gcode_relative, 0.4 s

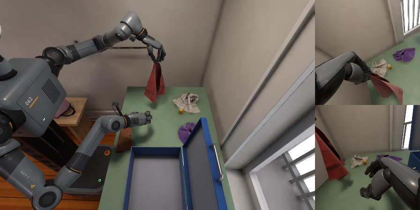R 539 78 131, 2 75 -67, 100 -3 0, 42, tips 17 18 123, 26 76 124, 6 77 124, -15 78 121. L 609 283 345, 1 -8 -100, -99 -11 -1, 2, tips 15 -46 123, 24 -54 126, 6 -74 124, -15 -74 121. Base. Camera 666 -450 825, -5 65 -76, 100 5 -2

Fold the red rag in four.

T1 G91 G1 X-0.1 Y0.2 Z3.5 A1.9 B-0.2 C-6.8 S44.5
T1 M100 (thumb) 0.1 -6.4 0.5
T1 M100 (index) -0.1 3.6 1.0
T1 M100 (middle) 0.0 2.0 1.0
T2 G91 G1 X2.3 Y-5.3 Z1.5 A-2.8 B-0.5 C8.7 S0.0
